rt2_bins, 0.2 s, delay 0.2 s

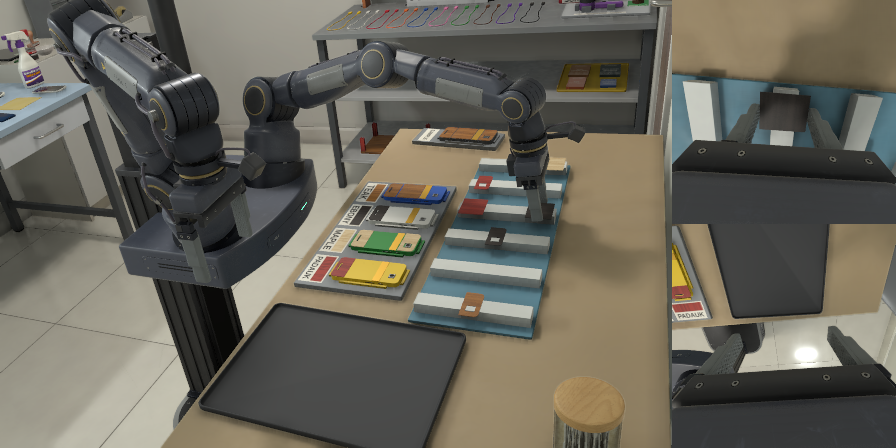R 340 -466 227, 0 0 -100, 1 -100 0, 110. L 711 58 37, 15 0 -99, 1 -100 0, 61. Base. Camera 866 -1118 712, -40 77 -50, 91 38 -14

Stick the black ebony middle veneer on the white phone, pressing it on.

0 128 128 128 128 128 128 0 110 125 139 128 128 128 124 128 128 128
